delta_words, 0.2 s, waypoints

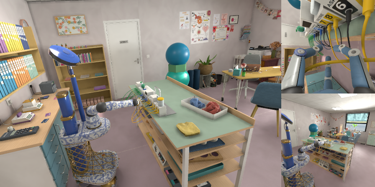R -56 715 1557, 22 43 87, -30 88 -36, 33, tips 0 -25 147, 21 12 146, -21 13 147. Base. Camera 1660, -3 36 93, 100 8 0

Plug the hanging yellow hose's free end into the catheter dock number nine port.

R down 2 near 6 tipnear 4 tipleft 1 open 28t500485500i516510499m487507500 B500500500
